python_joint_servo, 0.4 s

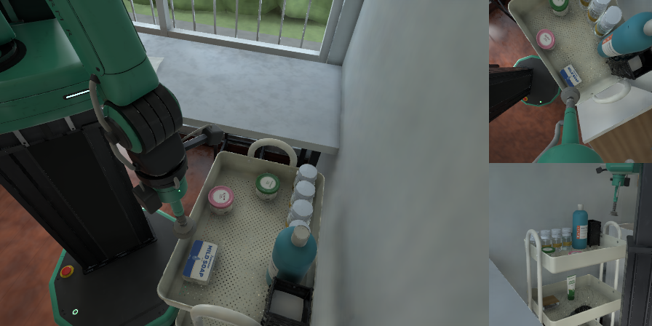R joints -32 18 37 109 13 15 93, 331 187 907, -1 6 -100, 96 29 1, 40. Torso joints 819. Camera 596 127 1388, -54 38 -75, 52 85 5
arm.servo_j([-0.553, 0.308, 0.647, 1.900, 0.222, 0.265, 1.619])
arm.gripper.move(0.040)
torso.move(0.819)

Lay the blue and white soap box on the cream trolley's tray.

arm.servo_j([-0.623, 0.609, 0.672, 1.711, 0.139, 0.139, 1.766])
